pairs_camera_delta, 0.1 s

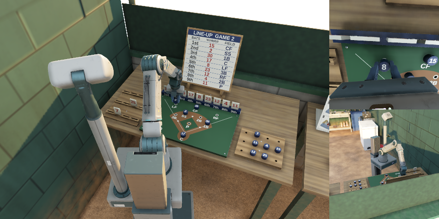R 76 -62 1648, 6 70 71, 96 16 -23, 30. Base. Camera 1990, -5 -70 -71

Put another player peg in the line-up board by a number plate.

position x=+0 y=+2 z=+2 grip=-30 | base forward=+0 left=+0 turn_left=+0.0
